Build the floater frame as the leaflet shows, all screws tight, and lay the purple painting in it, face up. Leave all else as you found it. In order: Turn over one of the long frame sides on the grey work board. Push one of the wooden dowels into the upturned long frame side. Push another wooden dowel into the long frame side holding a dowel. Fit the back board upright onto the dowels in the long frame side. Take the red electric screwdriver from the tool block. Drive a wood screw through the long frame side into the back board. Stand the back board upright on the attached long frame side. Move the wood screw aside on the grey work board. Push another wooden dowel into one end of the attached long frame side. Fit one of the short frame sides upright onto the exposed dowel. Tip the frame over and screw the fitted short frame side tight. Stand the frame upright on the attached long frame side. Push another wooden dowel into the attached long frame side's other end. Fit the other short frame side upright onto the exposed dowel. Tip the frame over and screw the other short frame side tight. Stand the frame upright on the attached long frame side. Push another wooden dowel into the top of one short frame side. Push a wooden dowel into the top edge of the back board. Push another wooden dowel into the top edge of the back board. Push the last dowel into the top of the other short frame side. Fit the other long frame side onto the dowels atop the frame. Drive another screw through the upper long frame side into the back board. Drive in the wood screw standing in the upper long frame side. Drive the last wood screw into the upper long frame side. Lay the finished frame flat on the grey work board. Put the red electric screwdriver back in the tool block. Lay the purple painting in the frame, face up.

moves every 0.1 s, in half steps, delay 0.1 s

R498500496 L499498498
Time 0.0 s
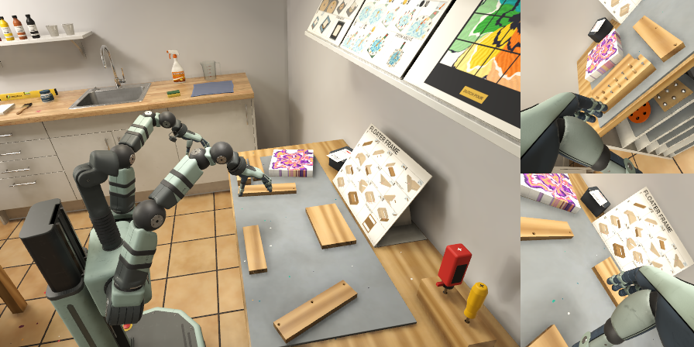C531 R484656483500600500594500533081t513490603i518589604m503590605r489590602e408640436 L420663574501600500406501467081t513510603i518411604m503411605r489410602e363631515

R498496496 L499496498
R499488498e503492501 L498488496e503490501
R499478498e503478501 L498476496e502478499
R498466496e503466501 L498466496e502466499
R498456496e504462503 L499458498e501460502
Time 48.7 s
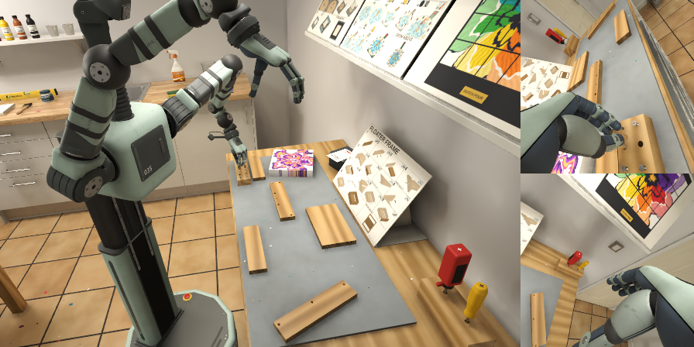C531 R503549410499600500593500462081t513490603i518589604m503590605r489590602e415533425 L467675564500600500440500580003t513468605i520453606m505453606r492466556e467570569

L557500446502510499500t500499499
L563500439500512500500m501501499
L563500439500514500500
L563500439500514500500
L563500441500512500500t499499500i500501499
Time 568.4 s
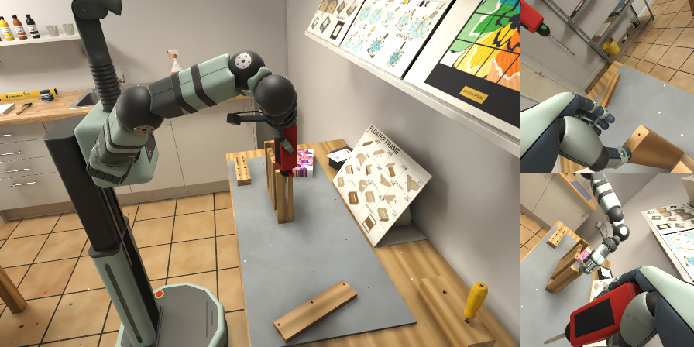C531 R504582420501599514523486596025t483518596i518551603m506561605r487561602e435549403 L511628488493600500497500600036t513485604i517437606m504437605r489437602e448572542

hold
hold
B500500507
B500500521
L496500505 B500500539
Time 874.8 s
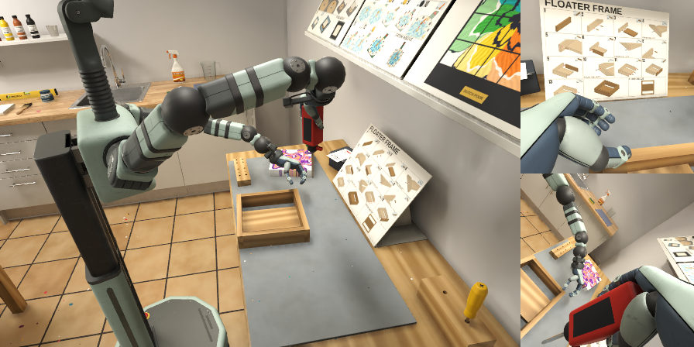C531 R526582450499599515487485598026t483518597i517551603m505561605r489560602e458550399 L524670517519561423406490469034t513484604i517437606m503438605r489436602e425620557

B506470577
B506469578
B506470577
B506472573
B505474567
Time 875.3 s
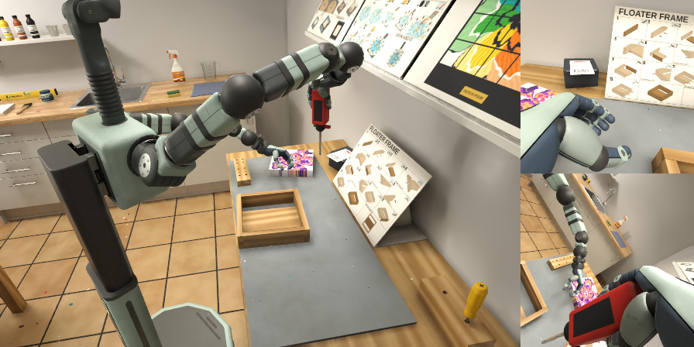C531 R535582482495599514460485591026t483518597i517551603m505561605r489560602e484550414 L516670546540561431418490444034t513484604i517437606m503438605r489436602e409620557

B504477558
B503482547
B502487534
B501491522
hold
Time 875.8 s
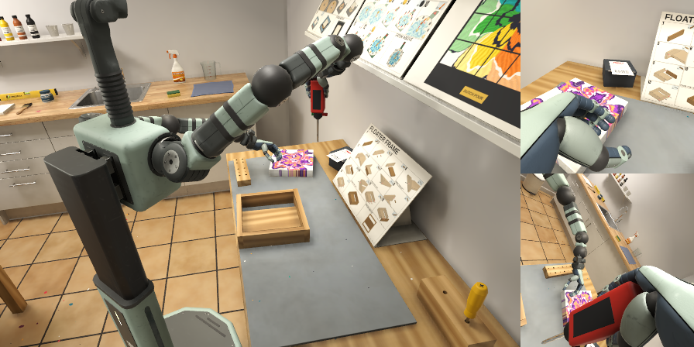C531 R537582503493599513445485582026t483518597i517551603m505561605r489560602e500549428 L506670563551561439429490430034t513484604i517437606m503438605r489436602e398620554

Rt525546482m499484494r502491498
hold
hold
hold
R496498497500502500500
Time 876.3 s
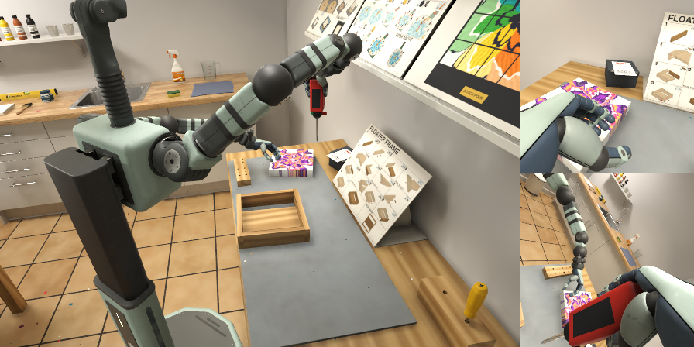C531 R537582504493599513444485582025t483518597i517551603m506561605r489560602e501550430 L506670563552561440430490430034t513484604i517437606m503438605r489436602e397620554

R501504493498510501500
R504508486497520504500
R506514481497528506500
R508518477495534507500
R510518476495536507500
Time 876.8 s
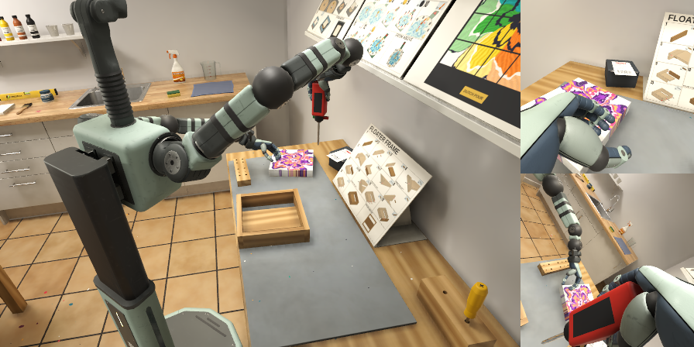C531 R538585501491599512459485590025t483518597i518551603m506561605r489560602e501550426 L506670563552561440430490430034t513484604i517437606m503438605r489436602e397620554

R513518477495536507500
R518520474495536507500
R523522472494536506500
R529522466494536506500
R533520464495536507500
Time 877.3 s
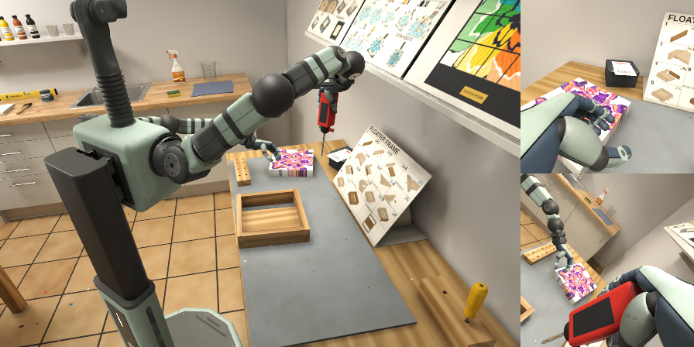C531 R544592494488599511491488599025t483518597i518551603m506561605r489560602e500551417 L506670563552561440430490430034t513484604i517437606m503438605r489436602e397620554

R536520465495536507500
R536522462494536506500
R537520459494536506500
R538520457494536506500
R542522455496538505500
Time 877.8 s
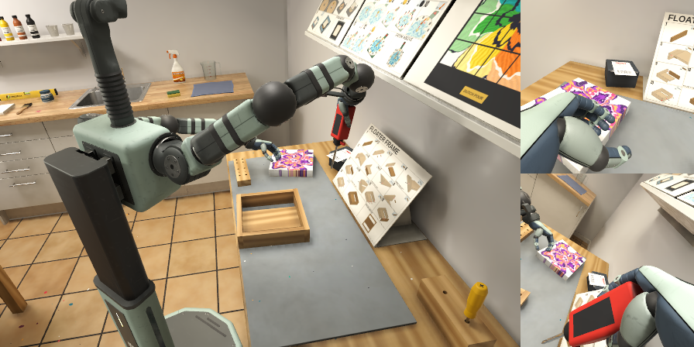C531 R555598484485598511524493597025t483518597i518551603m506561605r489560602e501554412 L506670563552561440430490430034t513484604i517437606m503438605r489436602e397620554

R542522452495538503500
R540522449493536504500
R540522449494536506500e512520496
R541522446495536503500e513524495
R542524443495536503500e511522494
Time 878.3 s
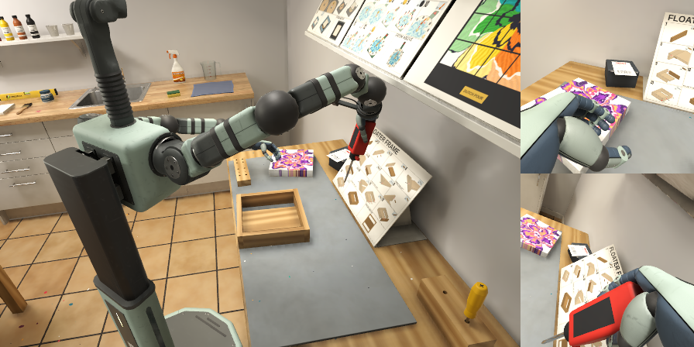C531 R567605472484598512555499583025t483518597i518551603m506561605r489560602e502557408 L506670563552561440430490430034t513484604i517437606m503438605r489436602e397620554

R541522441494538501500e510518497
R540522440494538501500
R540520440494536501500
R541520437494536501500
R540522435496536500500
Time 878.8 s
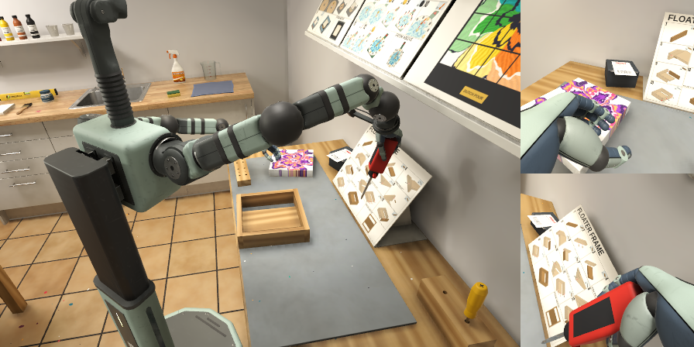C531 R579612456486598512580504560025t483518597i518551603m506561605r489560602e503563406 L506670563552561440430490430034t513484604i517437606m503438605r489436602e397620554

R539520433495538498500
R538520432495538498500
R535520431494536497500
R535520431494536497500
R535518431494538497500
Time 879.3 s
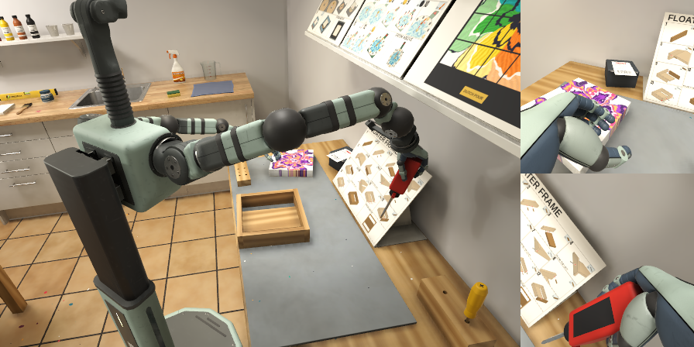C531 R590619438491599512595505530025t483518597i518551603m506561605r489560602e505566405 L506670563552561440430490430034t513484604i517437606m503438605r489436602e397620554

R534518429493538495500
R532518428493536495500
R528518430492536493500
R528516430493536492500
R527516431493536490500
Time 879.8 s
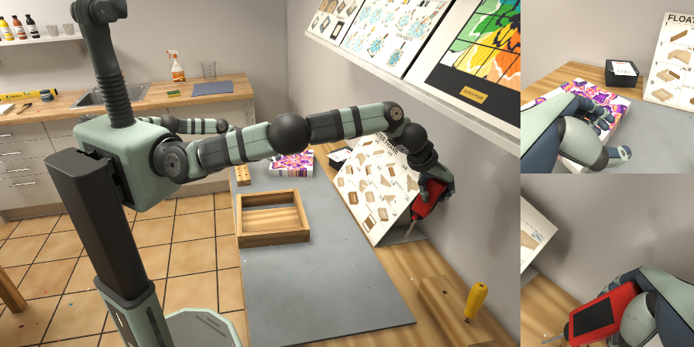C531 R601625420498600508600502497025t483518597i518551603m506561605r489560602e508569407 L506670563552561440430490430034t513484604i517437606m503438605r489436602e397620554

R527518433491536491500
R525520441491536491500
R524520448492536489500
R522520452491534487500
R520520453490532485500
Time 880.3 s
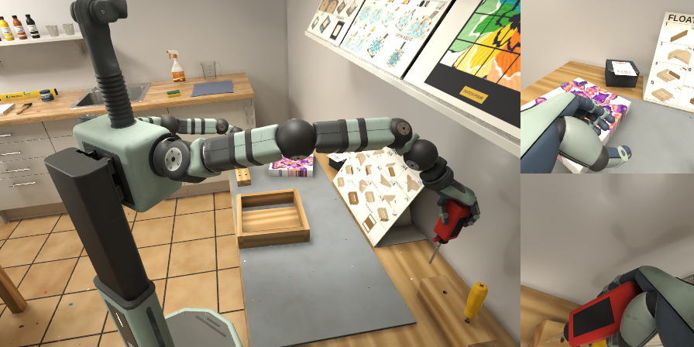C531 R609631403508600500593493465025t483518597i518551603m506561605r489560602e512576413 L506670563552561440430490430034t513484604i517437606m503438605r489436602e397620554

R516516462492528489500
R512510471493522492500
R502504487497512495500
hold
R490494499
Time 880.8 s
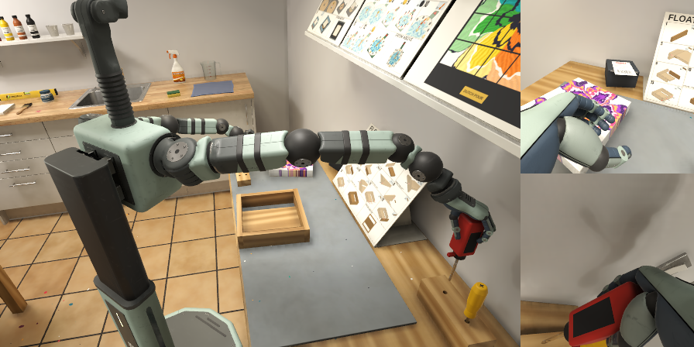C531 R614636396514599493584484449025t483518597i518551603m506561605r489560602e516585421 L506670563552561440430490430034t513484604i517437606m503438605r489436602e397620554

hold
R488494495498500501500
R477500483
R468506474498500501500
R471504479
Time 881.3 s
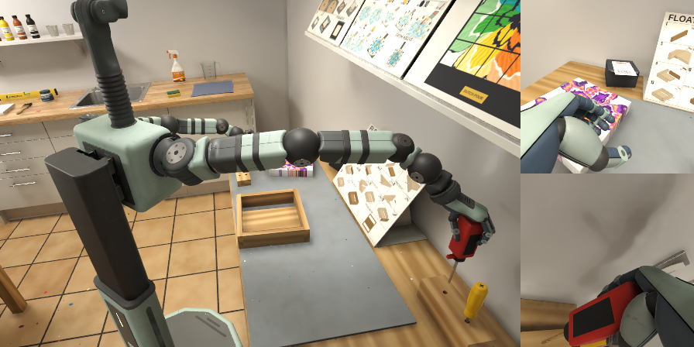C531 R612636394514599492584484449025t483518597i518551603m506561605r489560602e515584419 L506670563552561440430490430034t513484604i517437606m503438605r489436602e397620554

R482498492
hold
hold
hold
hold
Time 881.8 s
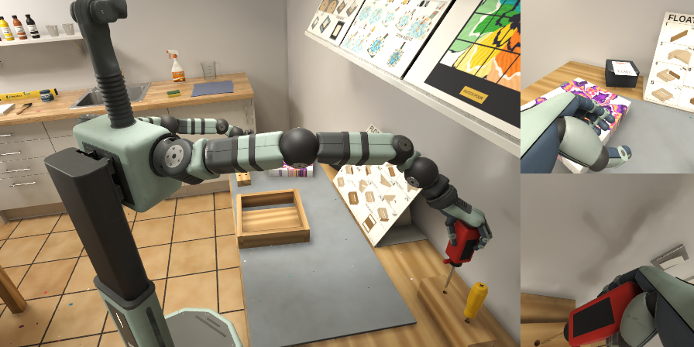C531 R611637392514599492584484449025t483518597i518551603m506561605r489560602e514581414 L506670563552561440430490430034t513484604i517437606m503438605r489436602e397620554

R489492497
R486492499
hold
hold
hold
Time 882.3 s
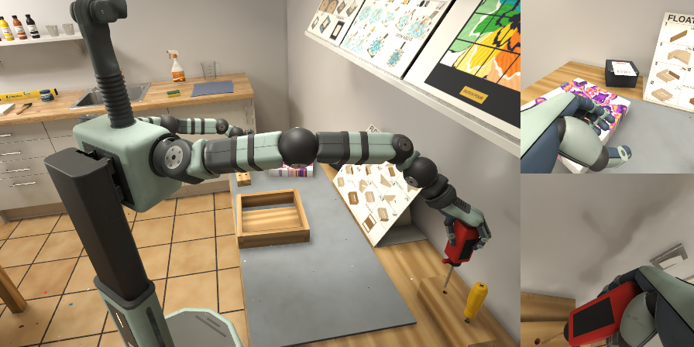C531 R610637392514599492584484449025t483518597i518551603m506561605r489560602e513580412 L506670563552561440430490430034t513484604i517437606m503438605r489436602e397620554

hold
R496496500
R496500500
R497504499
R497506499
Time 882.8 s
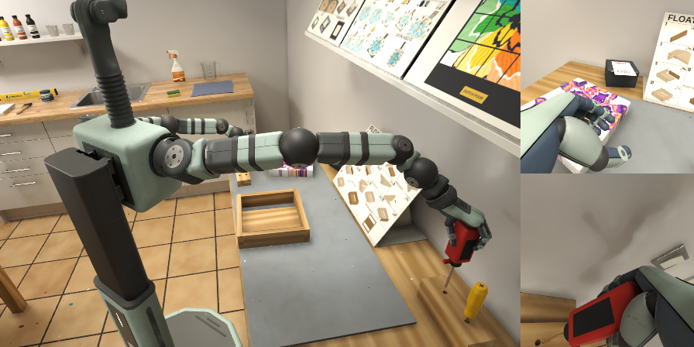C531 R610637392514599492584484449025t483518597i518551603m506561605r489560602e513581413 L506670563552561440430490430034t513484604i517437606m503438605r489436602e397620554

R497504499
R496502500
R493500499
R491500500
hold
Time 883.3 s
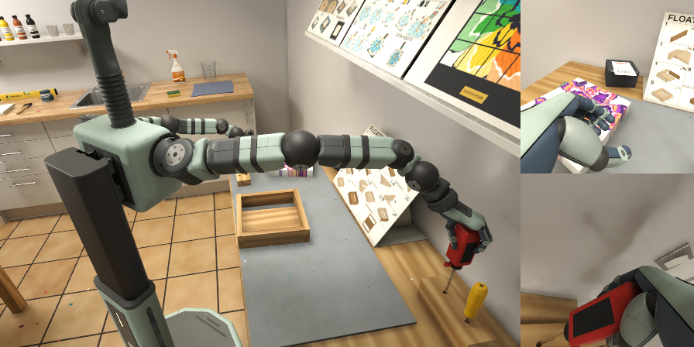C531 R611640392514599492584484449025t483518597i518551603m506561605r489560602e514583415 L506670563552561440430490430034t513484604i517437606m503438605r489436602e397620554

hold
hold
R493496499
R493500499
R491504500
R491506500
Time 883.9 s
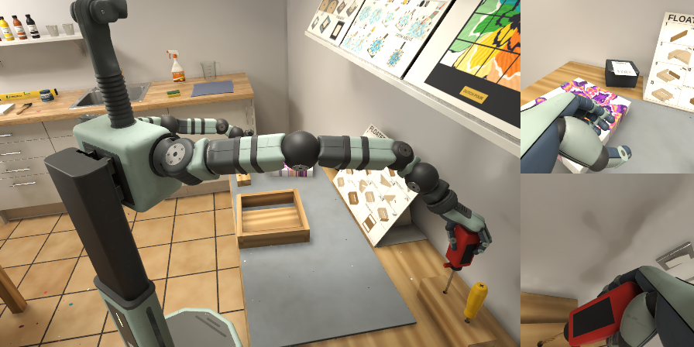C531 R611641392514599492584484449025t483518597i518551603m506561605r489560602e514584415 L506670563552561440430490430034t513484604i517437606m503438605r489436602e397620554

R491506500
R493506499
R493506499500498500500
R491506500
R491506500
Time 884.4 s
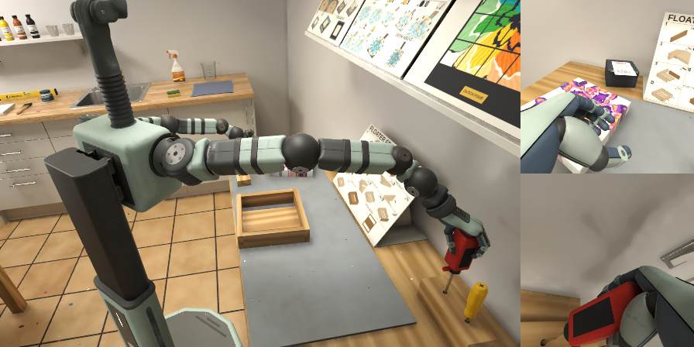C531 R611644392514599492585484449025t483518597i518551603m506561605r489560602e515585415 L506670563552561440430490430034t513484604i517437606m503438605r489436602e397620554

R491506500
R493504499
R493506499
R493506499t524545483i499478488
R491506500
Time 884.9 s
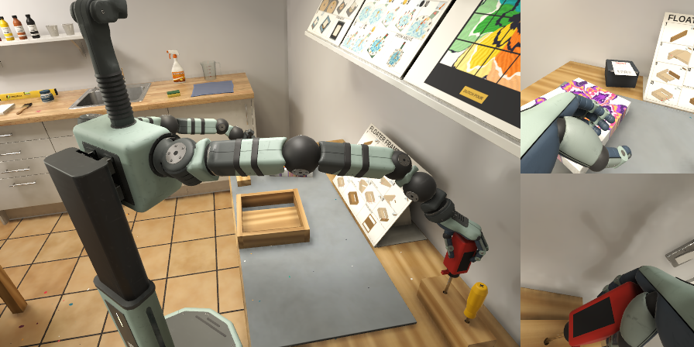C531 R611647392514599492585484450025t483518597i518551603m506561605r489560602e515586414 L506670563552561440430490430034t513484604i517437606m503438605r489436602e397620554

R491504500
R491504500
R493506499
R493506499
R493506499
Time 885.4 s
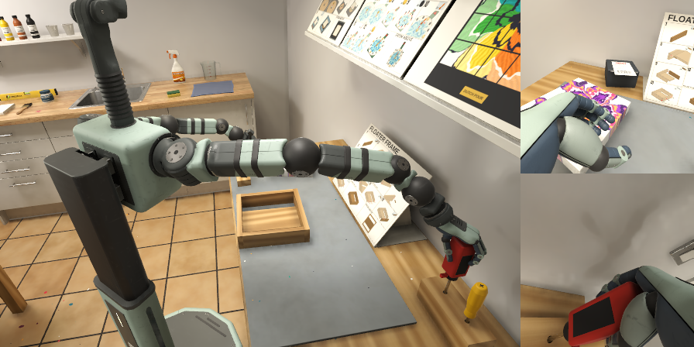C531 R611650392514599492585484450025t483518597i519551603m507561605r489560602e515588414 L506670563552561440430490430034t513484604i517437606m503438605r489436602e397620554

R491506500
R493506499
R493504499501500497500
R493504499
R493506499
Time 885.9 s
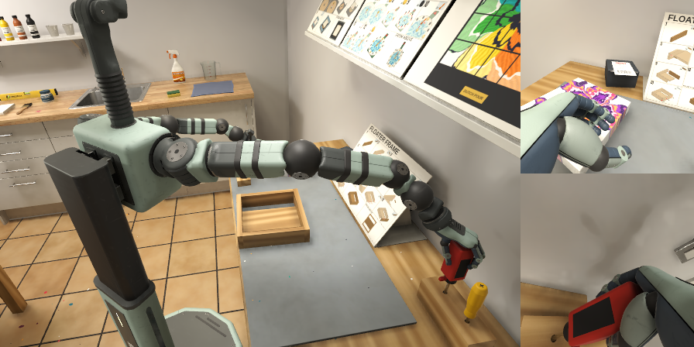C531 R611653392514599492585484450025t483518597i519550603m506561605r489560602e515589414 L506670563552561440430490430034t513484604i517437606m503438605r489436602e397620554

R494506501
R494506501
R494504501
R493504499
R493504499
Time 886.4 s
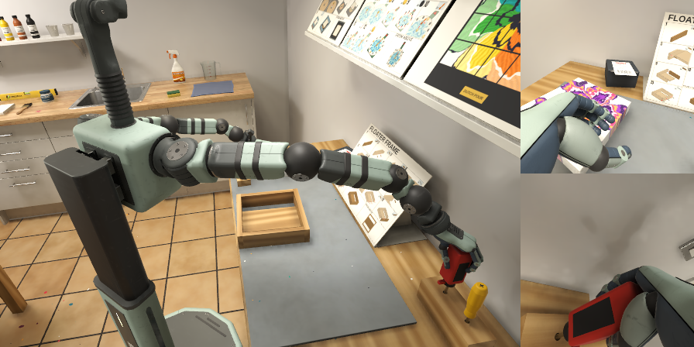C531 R611656392514599492585484450025t483518597i519550603m506561605r489560602e515591414 L506670563552561440430490430034t513484604i517437606m503438605r489436602e397620554

R493506499
R494506501
R494506501
R493494499
hold
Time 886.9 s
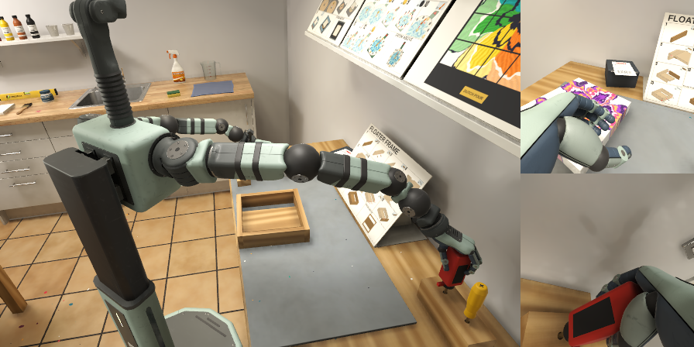C531 R611658392515599492585483450025t483518596i519550603m506561605r489560602e515592415 L505670563552561440430490430034t513484604i517437606m503438605r489436602e397620554

hold
hold
hold
Rt525546483i498479489r502491497
R494496501t517535492i498485493m498489497r501493498
Rt505511500i499495498m499497499r500498500
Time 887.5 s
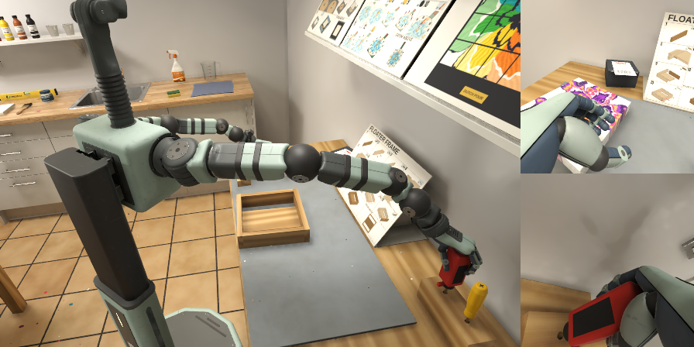C531 R611658392514599492585484450025t483518597i518551603m506561605r489560602e515592415 L506670563552561440430490430034t513484604i517437606m503438605r489436602e397620554

Rt500500499i501500500m500501500r500501500
Rt501500500i500501500
Rt501500500m500501500r501501500
Rt501500500i500501500m500501500r501501500
Rt506498502i500505500m500503500r501504500
Rt516494506i500511501m499508500r501508500
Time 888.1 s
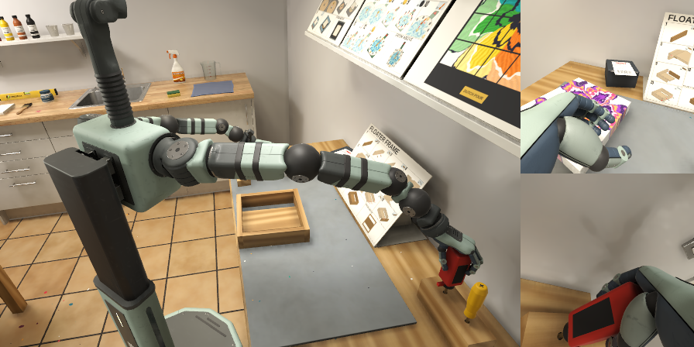C531 R611658392515599492585484450031t483515596i519553603m507563605r489562602e515592415 L506670563552561440430490430034t513484604i517437606m503438605r489436602e397620554

Rt524492508i499516502m499512500r501512499
Rt527490506i499515501m498516499r501514499
Rt529490503i499514501m497518499r501516498
Rt525489500i499512500m496516498r500510500
Rt517489499i499512500m498509500r500507500
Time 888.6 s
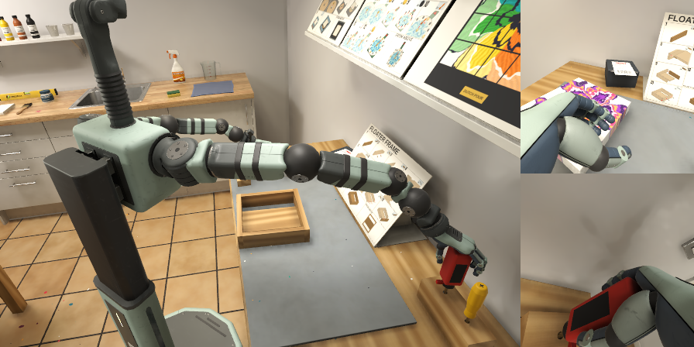C531 R611658392514599492585484450066t516500604i518573605m504584605r490581601e515592415 L506670563552561440430490430034t513484604i517437606m503438605r489436602e397620554

Rt496492500i499511500m500504501r499505501
Rt488497500r500504501
Ri500503500m501499501
Rt493502500m500498500r500501500
Rt497501500m500499500
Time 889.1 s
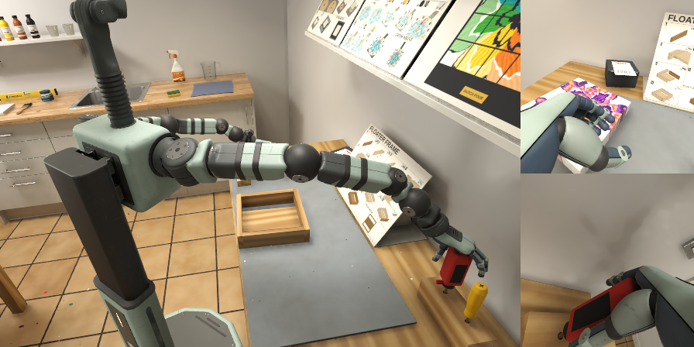C531 R611658392515599492585484450081t515491604i517587605m504590605r490588602e515592415 L506670563552561440430490430034t513484604i517437606m503438605r489436602e397620554

Rt499509502i500496501m500498500r500499500
Rt500517504i500492502m500496501r500497501
Rt500521503i500490502m500494501
Rt500514502m500496500r500496501
Rt499503500i500497500r501499500
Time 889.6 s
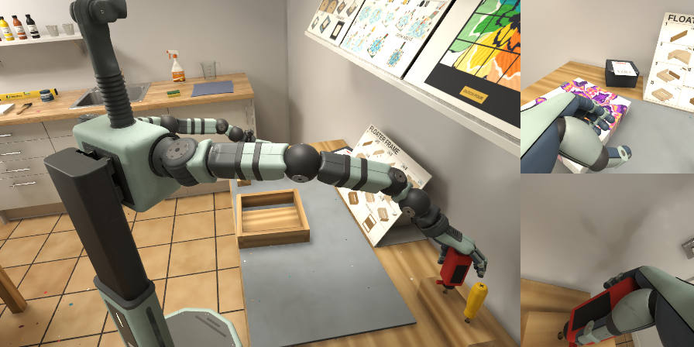C531 R611658392515599492585484450064t513505607i518578607m504584606r489587602e515592415 L506670563552561440430490430034t513484604i517437606m503438605r489436602e397620554

Rt499498500i500502500
Rt499497499i500504499
Ri500503499m500501500
Rt500497499i500501499
R493494499t500497499i500504498
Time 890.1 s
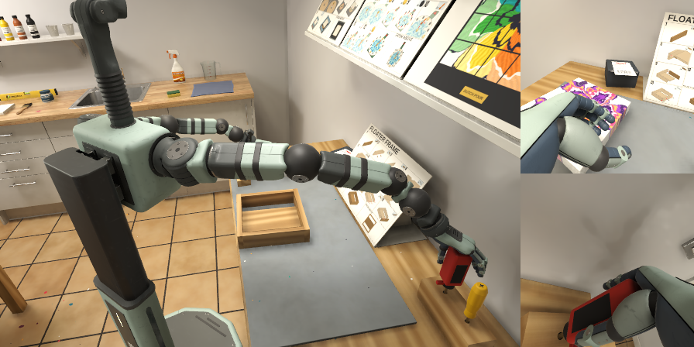C531 R611658392515599492585484449067t513502606i517578607m504584605r490587602e515592415 L506670563552561440430490430034t513484604i517437606m503438605r489436602e397620554

R493482499t500497499i500506498m500501500
R495468498t500495499i500508498m500502500
R494456501t500493499i500508498
R494448501m500502500r500501500
R493458499
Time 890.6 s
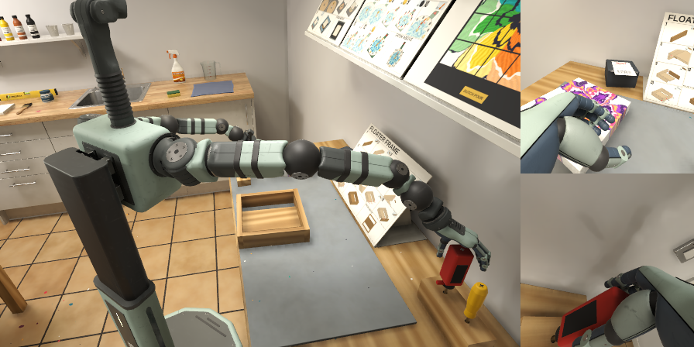C531 R611651392515599492585484450078t513494605i517584606m504586606r490586602e515589414 L506670563552561440430490430034t513484604i517437606m503438605r489437602e397620554

R493478499
hold
hold
R493480499 L473492508506508499500i500499500m500499500
R493458499 L446484518512516501500t500504500i500496500m500495500r500496500
